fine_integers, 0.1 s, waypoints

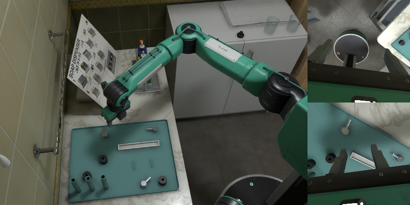R 527 -624 137, 3 -17 -98, -98 -17 0, 52. L 578 -17 360, 0 0 -100, 0 -100 0, 110. Base. Camera 793 47 1175, -34 -50 -79, -83 56 0
52708,-62407,13666,23135,-19429,2034,5241,57808,-1711,35992,-31389,-15,13,11000,0,0,0

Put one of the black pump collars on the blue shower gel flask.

62333,-55708,9422,24321,-19572,399,5187,57830,-1674,36026,-31405,-20,10,11000,-1,3,0
